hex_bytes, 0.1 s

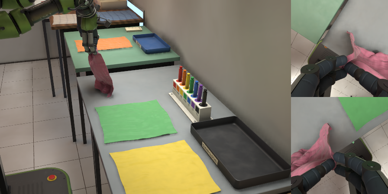R -204 426 1210, 0 100 0, -22 0 -97, 0, tips 0 -16 144, 12 -1 145, -12 -2 144. L -254 427 1396, -1 100 0, 73 1 -68, 0, tips 0 17 143, 12 4 145, -12 6 143. Base. Camera 634, 0 46 89, 100 0 0

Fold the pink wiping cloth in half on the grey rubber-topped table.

8008017A2800800800FFF8008008008008008008008008007FF8007A0800800800FFF800800800800800800800800800800800800
